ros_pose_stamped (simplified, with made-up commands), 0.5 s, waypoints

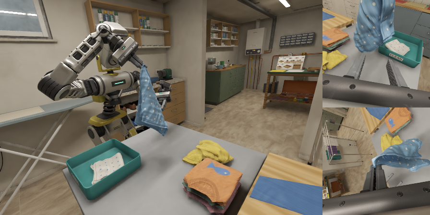R 491 -165 428, 64 32 -69, -31 -72 -62, 2. L 456 -47 198, 28 -87 -41, -96 -26 -12, 50. Base. Camera 926 -660 460, -56 77 -31, 82 56 -7
right_pose: {position: {x: 0.4913, y: -0.1650, z: 0.4282}, orientation: {x: -0.882, y: 0.261, z: -0.286, w: 0.268}}
right_gripper: {position: 0.0022}
left_pose: {position: {x: 0.4560, y: -0.0468, z: 0.1977}, orientation: {x: 0.645, y: -0.535, z: 0.460, w: 0.292}}
left_gripper: {position: 0.0500}
base: {forward: 0.0000, left: 0.0000, turn_left: 0.000}

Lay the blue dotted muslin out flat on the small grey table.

right_pose: {position: {x: 0.4914, y: -0.1644, z: 0.4278}, orientation: {x: -0.882, y: 0.261, z: -0.286, w: 0.268}}
right_gripper: {position: 0.0000}
left_pose: {position: {x: 0.4558, y: -0.0713, z: 0.1997}, orientation: {x: 0.586, y: -0.533, z: 0.455, w: 0.407}}
left_gripper: {position: 0.0459}
